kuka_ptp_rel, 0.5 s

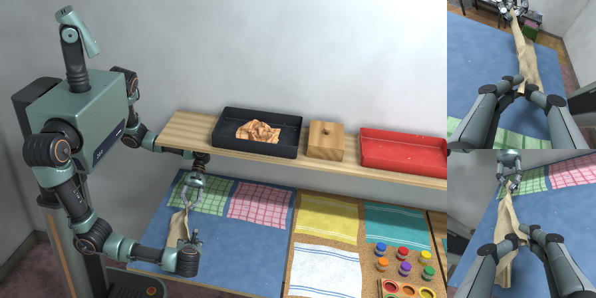R joints 11 2 80 58 -104 7, 422 -58 871, -24 81 -53, 96 14 -22, 0, tips 0 -3 145, 12 4 147, -12 3 147. L joints -11 19 98 77 -86 13, 354 139 853, 0 -85 -53, -96 -14 22, 0, tips 0 4 145, 12 -4 147, -12 -2 147. Torso joints 781. Base. Camera 754 -1015 1975, -18 80 -56, 97 23 2

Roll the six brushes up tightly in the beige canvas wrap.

R: PTP_REL {A1 5.79, A2 -1.65, A3 -12.44, A4 -5.68, A5 1.18, A6 -1.91}
L: PTP_REL {A1 5.30, A2 -2.79, A3 -7.46, A4 -4.93, A5 -4.78, A6 1.05}
